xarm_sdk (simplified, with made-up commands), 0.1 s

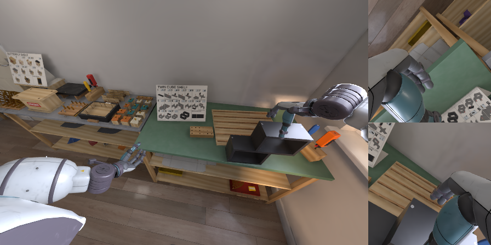R 626 -365 318, 2 -1 -100, 100 6 2, 119, tips 22 -13 152, 30 129 154, 6 129 155. L 475 336 143, 97 -24 -1, 1 0 100, 50, tips 21 -23 153, 30 -93 154, 6 -93 154. Base. Camera 128 14 757, 70 12 -71, 17 -99 0
right.set_servo_cartesian([625.7, -365.4, 318.3, 179.0, 0.7, 93.2])
right.set_gripper_position(850)
right.move_thumb(21.5, -12.7, 152.1)
right.move_index(29.6, 128.8, 153.8)
right.move_middle(5.6, 129.0, 154.8)
left.set_servo_cartesian([475.5, 336.0, 143.2, 90.4, 0.2, 76.4])
left.set_gripper_position(355)
left.move_thumb(21.4, -22.9, 153.1)
left.move_index(30.0, -92.9, 154.5)
left.move_middle(6.1, -93.1, 154.1)
base.move(0.0, 0.0, 0.0)

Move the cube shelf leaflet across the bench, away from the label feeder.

right.set_servo_cartesian([626.0, -365.1, 343.2, 179.1, 0.7, 93.2])
right.move_thumb(21.6, -13.7, 151.9)
right.move_index(29.5, 128.5, 153.8)
right.move_middle(5.6, 129.3, 154.8)
left.set_servo_cartesian([475.6, 336.0, 143.7, 90.4, 0.2, 76.4])
left.set_gripper_position(358)
left.move_thumb(21.4, -22.8, 153.6)
left.move_index(29.9, -92.4, 154.6)
left.move_middle(6.1, -92.4, 154.4)
